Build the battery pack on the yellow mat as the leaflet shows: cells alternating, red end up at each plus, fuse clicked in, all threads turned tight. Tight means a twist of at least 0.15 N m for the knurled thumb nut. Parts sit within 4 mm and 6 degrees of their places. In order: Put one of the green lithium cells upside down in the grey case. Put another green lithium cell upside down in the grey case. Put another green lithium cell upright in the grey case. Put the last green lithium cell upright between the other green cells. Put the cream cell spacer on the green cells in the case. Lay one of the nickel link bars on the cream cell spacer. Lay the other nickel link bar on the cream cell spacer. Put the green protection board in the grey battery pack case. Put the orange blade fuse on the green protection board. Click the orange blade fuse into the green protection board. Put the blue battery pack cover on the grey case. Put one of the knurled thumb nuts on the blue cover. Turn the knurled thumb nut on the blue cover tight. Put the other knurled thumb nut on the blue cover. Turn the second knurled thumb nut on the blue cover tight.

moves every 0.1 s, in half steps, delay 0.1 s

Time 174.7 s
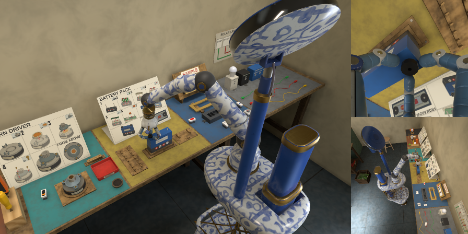C539 R466754527500600500406500534033t500475633i521512632m478512633e533650503

R500498500502390499500
R500500500502388499500
R500498500503390501500
R502498499503390501500
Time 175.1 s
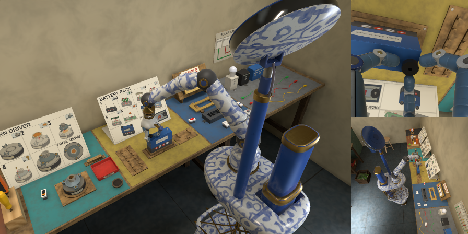C539 R466754527500600500407500462033t500475633i521512632m478512633e534651507

R502498499502390499500
R500500500502388499500
R500500500503390501500
R500498500503388501500
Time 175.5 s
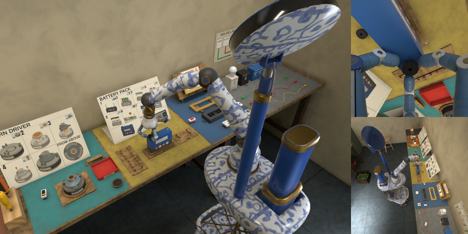C539 R466754527500600500475500403033t500475633i521512632m478512633e537652515

R500498500502388499500
R500500500502388499500
R500500500503394501500
R502500499503408501500
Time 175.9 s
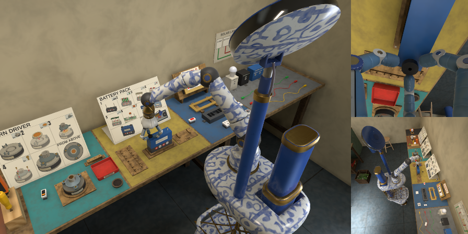C539 R466754527500600500554500416033t500475633i521512632m478512633e539655521

R500498500500428500500
R500498500500460500500
hold
hold
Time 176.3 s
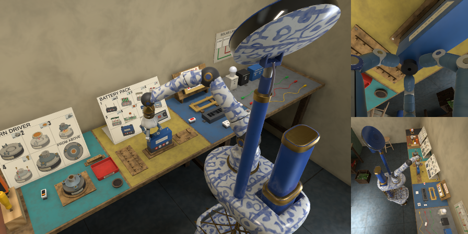C539 R466754527500600500579500439033t500475633i521512632m478512633e540656523

R500500500t500504500i498499500m503499500
R500500500500504500500t500506500i496498500m505498500
R500500500500510500500
R500500500500516500500t500504500i496498500m504498500
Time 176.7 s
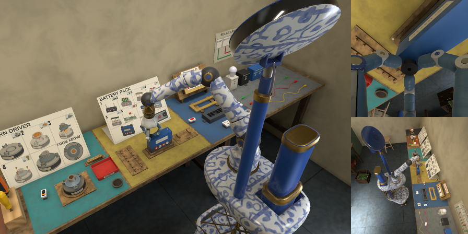C539 R466754527500600500577500437025t500480633i518511632m482511633e540656523

R500500500498530501500t500503500i496498500m500499500
R500500500498548501500t500498500i496498500
R500500500497576499500t500499499i499499499m502498499
R500500500497600499500t500502498i497498498m506497497
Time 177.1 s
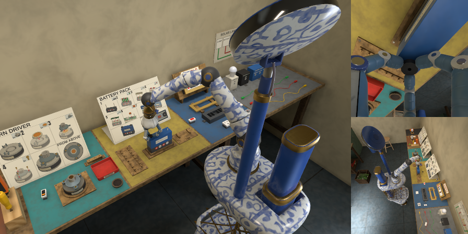C539 R466754527500600500549500413023t500480633i516509633m482510633e539655520

R500500500499612498500t500505497i494497495m508495495
R500500500499614498500i493497495m508495495
R500500500498612501500
R500500500498612501500i494498497
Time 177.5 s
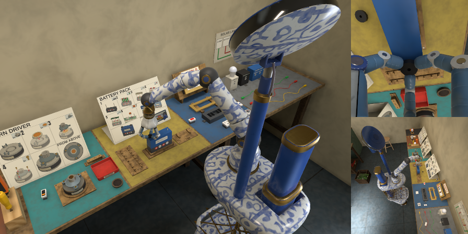C539 R466754527500600500468500405021t500481632i516508631m484510632e537652514

R501500502497614499500
R501500502497612499500
R503500501497614499500
R502502499497614499500
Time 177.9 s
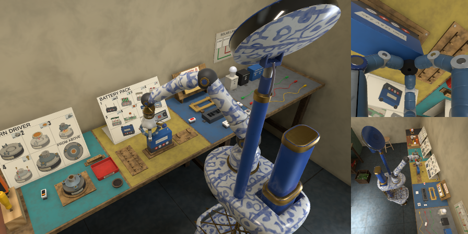C539 R466754527500600500408500461021t500481631i516508632m484510632e535651508

R500502500498614501500
R501502502498612501500
R503502501497612499500
R503502501497614499500
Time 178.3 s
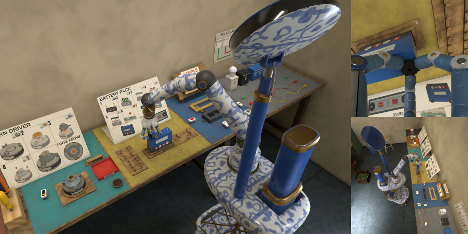C539 R466754527500600500410500544021t500481631i516508632m485510632e533650502

R502502499497612499500m505494497
R502502499497612499500
R502504499499614498500
R503504501500612500500
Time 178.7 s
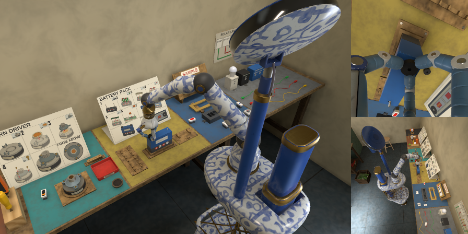C539 R466754527500600500473500596021t500481631i516508632m484509632e530650497

R502504499498612501500
R502504499498612501500
R502504499497614499500
R502504499497612499500
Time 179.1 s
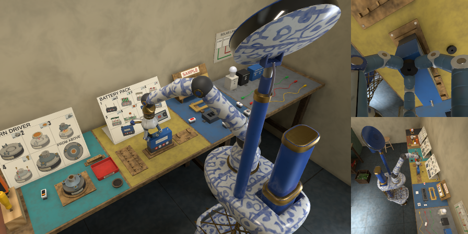C539 R466754527500600500554500584021t500481631i516508631m484509632e528651491

R502504499497614499500
R504506499499610498500
R502506499499592498500
R502504499500570500500
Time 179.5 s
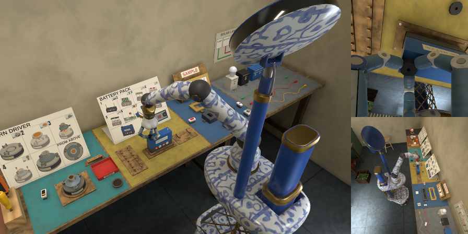C539 R466754527500600500598500521020t500481631i516508631m484509632e525652486

R502504499500540500500m506497497
hold
hold
R500500500500500500500
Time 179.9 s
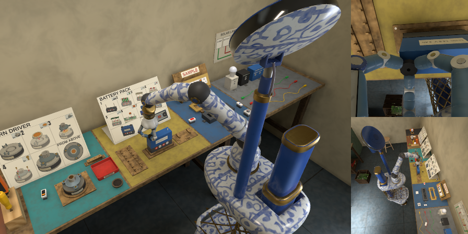C539 R466754527500600500600500502020t500481631i516508631m484509632e525653484

hold
hold
hold
R502504499500488500500m505497497
R502506499500470500500t500502499i498499499m502499499
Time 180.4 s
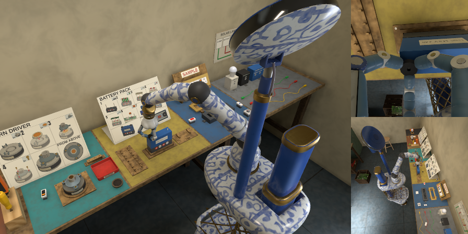C539 R466754527499600500600501505021t500481632i516508631m484509632e525653484

R502504499502434499500t500499500i501500500m500501500
R502504499502400499500m499501500
R502502499502386499500t500498500i502501500m499501500
R500500500502382499500t500498500i502501500m498502500
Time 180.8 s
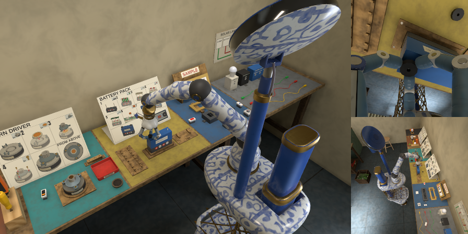C539 R466755527500600500583500555023t500479632i517509631m483509632e526652487

R499500498500382500500t500496500i504502500m497502500
R500498500501384502500t500497500
R500498500503384501500t500499500i502501500
R500498500503382501500i501501500m498501500
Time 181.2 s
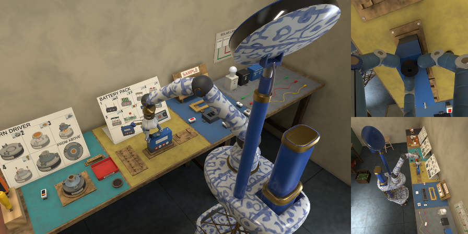C539 R466755526500600500499500600031t500475632i521511632m480511632e530650495

R500498500502384499500t500500501i501501501m498501501
R500498500502384499500i501501501
R500498500502384499500i501501501
R500500500500384500500
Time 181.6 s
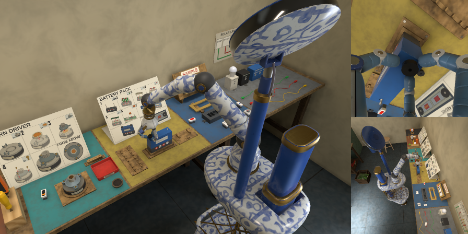C539 R466754526500600501423500564033t500475633i521512632m479512633e532650501

R500500500500384500500
R500498500502384499500
R500498500503384501500
R500498500503384501500
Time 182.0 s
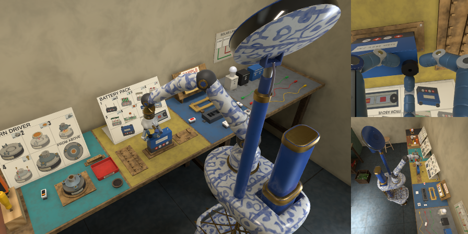C539 R466754526500600500402500482033t500475633i522512633m478512633e534651507

R500498500502382499500
R501500497502382499500
R502500499502384499500
R500498500503384501500
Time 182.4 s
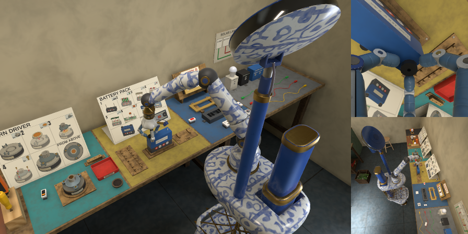C539 R466754526500600500442500418033t500475633i522512633m478512633e536652512

R500498500501384502500
R500500500502384499500
R500500500502384499500
R500498500503386501500
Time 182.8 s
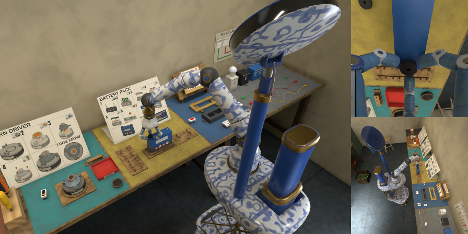C539 R466754526500600500535500407033t500475633i522512633m478512633e539655520

R503500501503404501500
R500500500501428502500
R499500498500460500500
R500498500500486500500
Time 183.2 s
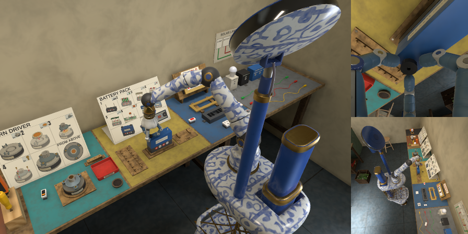C539 R466754526500600500579500439033t500475633i522512633m478512633e540657524

hold
hold
R500500500500504500500t500503500i497499500m502499500
R500500500500506500500t500506500i495498500m504498500
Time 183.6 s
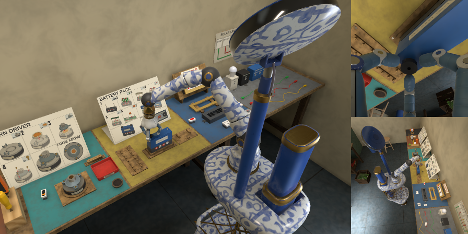C539 R466754526500600500579500439033t500476633i521512633m479512633e540657524

R500500500500508500500m504498500
R502500499500514500500t500504500i496498500m504498500
R502500499500530500500t500498500i496497500m504498500
R502500499498550501500i500499500m504497500
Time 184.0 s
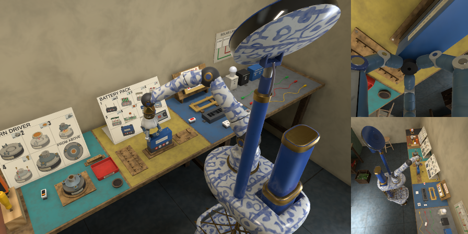C539 R466754526500600500570500429023t500480633i517510633m483510633e540656523

R500500500497576499500t500501499i498499499m502499499
R500500500497600499500t500505498i495498497m504498497
R500502500497610499500t500507496i493497495m506496495
R500500500497612499500t500506497
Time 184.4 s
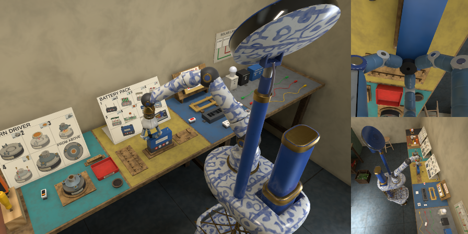C539 R466754526500600500509500400021t500480632i515509632m485510632e538654518

R501500502497612499500
R501500502500612500500t500504498
R503500501500612500500i495496497
R502500499497614499500
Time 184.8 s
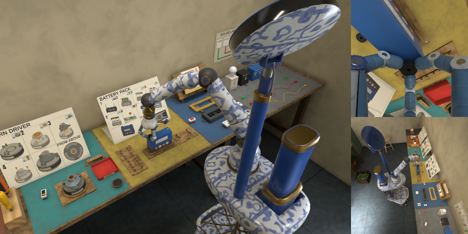C539 R466754526500600501432500427020t500481632i515509631m485510632e536651511

R502500499496614499500
R503500501497612499500
R503502501497612499500
R503502501498612501500
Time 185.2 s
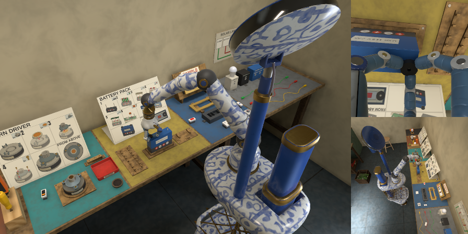C539 R466754526500600500400500502020t500481632i515509632m485510632e534651506

R503502501498614501500
R503502501497612499500
R503502501497614499500i493497496
R503502501499614498500
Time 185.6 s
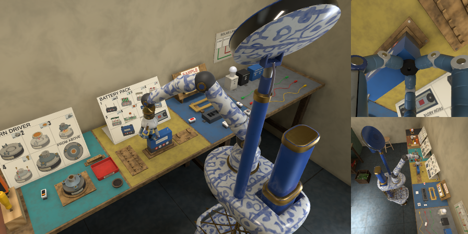C539 R466754526500600500436500577020t500481632i516509632m486510631e532650500

R503502501499612498500
R503504501498612501500
R503504501498614501500
R502504499497614499500
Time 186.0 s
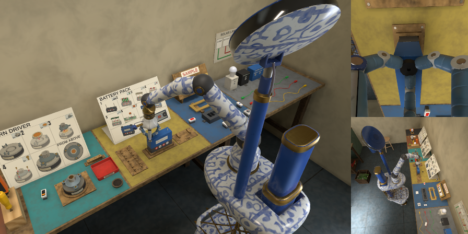C539 R466754527500600500515500599020t500480632i515509632m486510631e529650494

R500504500499612498500m504496498
R500504500500612500500
R500504500498614501500
R501504502497608499500
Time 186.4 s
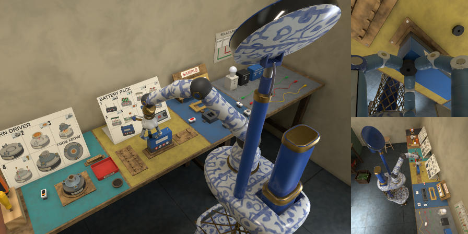C539 R466754527500600500578500563020t500480632i515509631m485509631e527651490

R501506502499594498500
R500504500499570498500
R500504500500540500500
hold
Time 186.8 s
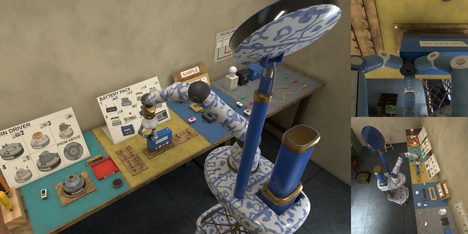C539 R466754527500600500600500503020t500480632i514509631m485509631e525653485

hold
hold
R500500500500500500500
hold
hold
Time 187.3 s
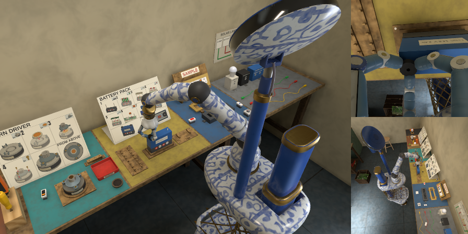C539 R466754527499600500600501502020t500480632i515509631m485509632e525653485

hold
R500504500499486498500i496497498m504497498
R500506500499470498500t500502499i498499499m502499499
R500504500502436499500t500499500i501500500m500501500
R500504500503402501500i501500500m499501500
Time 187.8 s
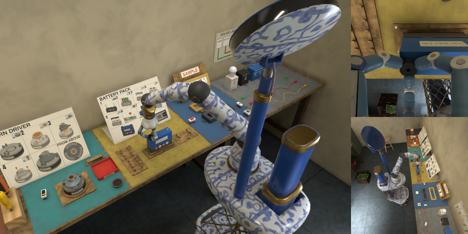C539 R466754527500600500598500518021t500480632i515509631m484509632e525652486

R500502500503384501500t500498500i502501500m499501500
R500500500500382500500t500498500i502501500m498501500
R502500499500384500500t500496500i504501500m497502500
R500498500503384501500t500497500i503501500
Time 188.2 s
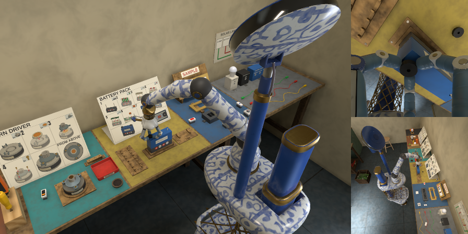C539 R466755527500600500551500586026t500477632i517511632m482510632e528651493

R500498500503384501500
R500498500502384499500m498501500
R500498500502382499500i502501500
R500498500500382500500i502501501m499501501
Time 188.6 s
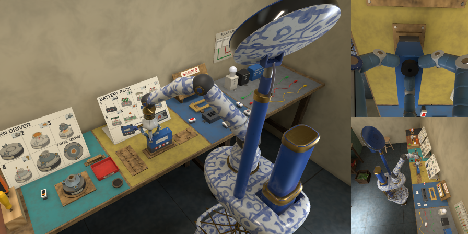C539 R466755527500600501467499595032t500475632i520512632m480512632e531650498

R500498500500384500500m499500501
R500500500502384499500
R499500498503384501500
R499498498501382502500t500500501
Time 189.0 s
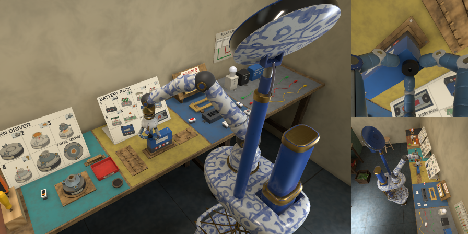C539 R466755527500600500406500535034t500475632i521512632m478512633e533650504

R502498499502384499500
R503498501502384499500
R500500500502384499500
R500500500503384501500
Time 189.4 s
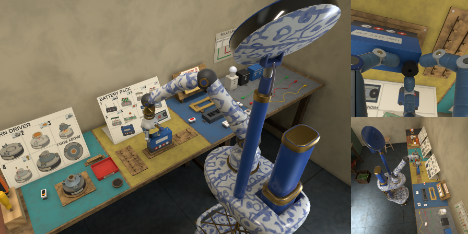C539 R466755527500600500413500451034t500475633i521512632m478512633e536651511

R500500500503384501500
R500498500502384499500
R500498500502384499500
R500500500503384501500
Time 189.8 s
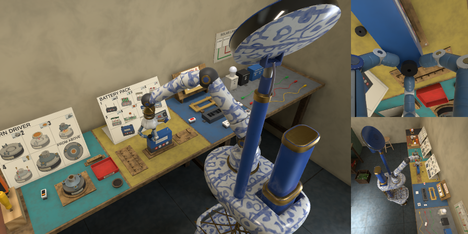C539 R466755527500600500471500404034t500475633i521512632m478512633e537653515

R502498499503384501500
R502498499502388499500
R500500500502404499500
R500500500501428502500
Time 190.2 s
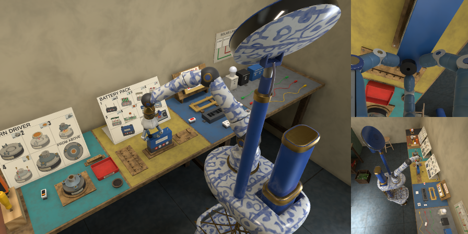C539 R467754527500600500561500421034t500475633i521512632m478512633e540656523

R500500500501460502500
R501500502500486500500
R500500500
hold
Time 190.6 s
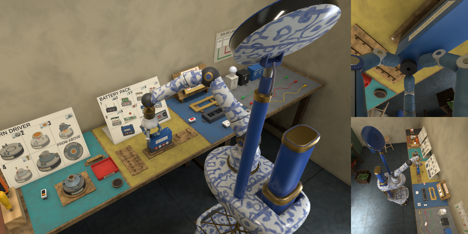C539 R466755527500600500580500440034t500475633i521512632m478512633e540657524

R500498500500502500500t500503500i498499500m503499500
R500498500500504500500t500505500i496497500m505498500
R500500500500506500500t500505500m505498500
R502500499500508500500t500504500i496497500m505497500
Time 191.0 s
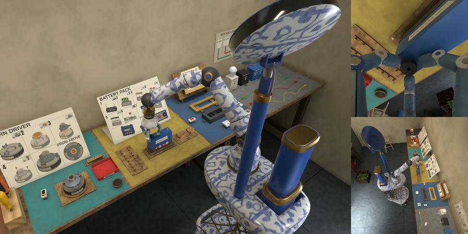C539 R466754527500600500579500438027t500478633i519511633m481511633e540657524

R500500500500514500500t500503500i496498500m504497500
R500500500500530500500t500498500i496498500m500499500
R500500500500548500500t500500499i499500500m501499499
R500500500498576501500t500502498i497499498m504497497
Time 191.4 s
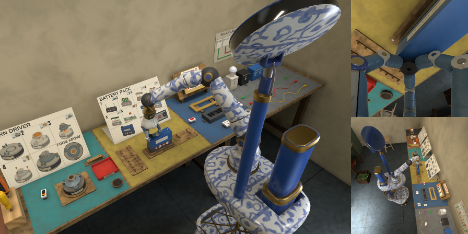C539 R466755527500600500567500426023t500479633i516509633m484510633e540656522

R500502500497600499500t500506497i494497496m507495495
R500500500497612499500t500506497i493497495m508494495
R500500500497614499500
R501500502498612501500
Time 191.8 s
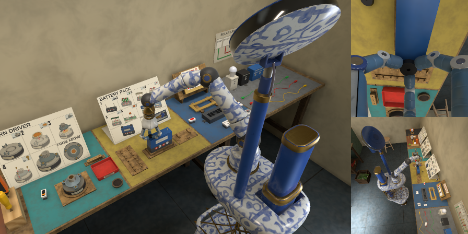C539 R466755526500600500499500400020t500480632i515508632m485509632e538653517

R501500502498612501500
R503500501497612499500
R503500501497614499500
R503500501497614499500
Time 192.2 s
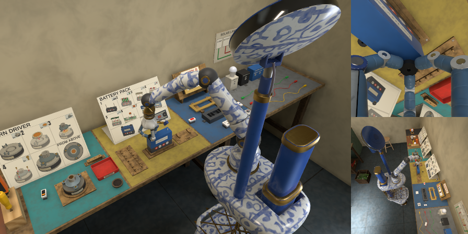C539 R466755526500600500424500435020t500481632i515509632m485510633e536651510

R503500501497612499500
R503502501497612499500
R503502501498612501500
R503500501498612501500
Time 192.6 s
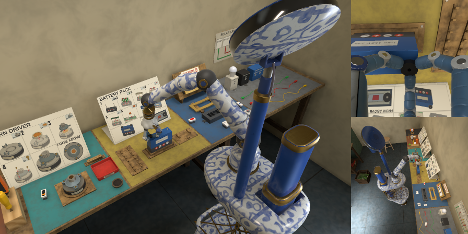C539 R466755527500600500400500503020t500481632i516509632m485510632e534651506

R503502501497612499500
R503502501497612499500
R503502501497614499500
R503502501498614501500
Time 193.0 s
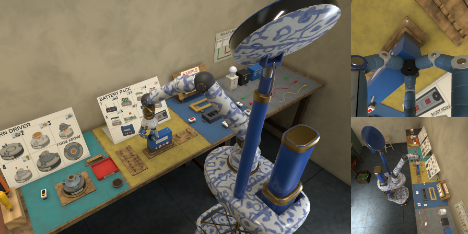C539 R466755527500600500444500583020t500481632i516509632m485510632e531650499

R503502501498614501500
R502502499497612499500
R502504499497612499500
R500504500499612498500
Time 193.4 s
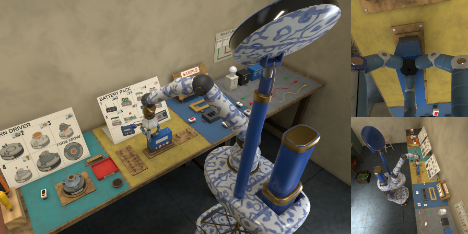C539 R466755527500600500526500597020t500481632i516508632m486509632e529651493

R500502500499612498500
R501504502500612500500
R501504502498610501500
R500504500498594501500
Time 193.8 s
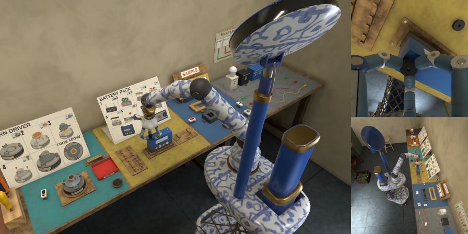C539 R466754527500600500584500554020t500480632i516508631m485509632e526652489

R500504500499572498500
R501504502499540498500
R501504502
hold
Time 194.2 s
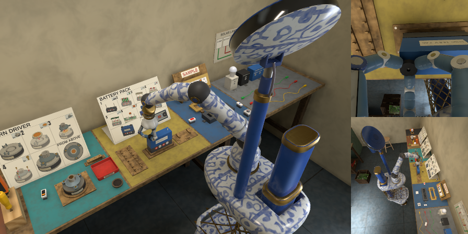C539 R466754527500600500600500502020t500480632i515508631m485509632e525653485

hold
R500500500500500500500
hold
hold
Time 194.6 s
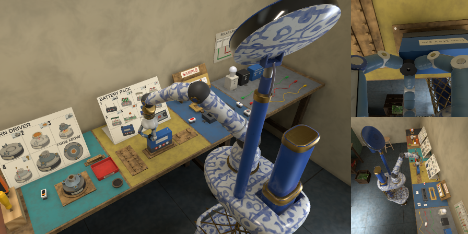C539 R466754527500600500600500502020t500480632i515508631m485509632e525653485

hold
R500500500500500500500
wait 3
R500500500500498500500t500504498i494497497m506495496
R501502502502486499500t500502499i497498498m503497498
R501504502502470499500t500499500i499500500m501500500
R500504500500436500500i501501500m500501500
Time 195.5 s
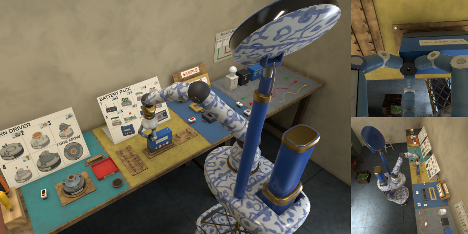C539 R466754527500600500600500506021t500480632i515508631m484508632e525653485

R500502500500402500500t500498500i502501500m499502500
R500500500503386501500t500498500i503501500m498502500
R500498500503384501500t500497500i503501500m497502500
R500498500502382499500t500497500i504501500m497502500
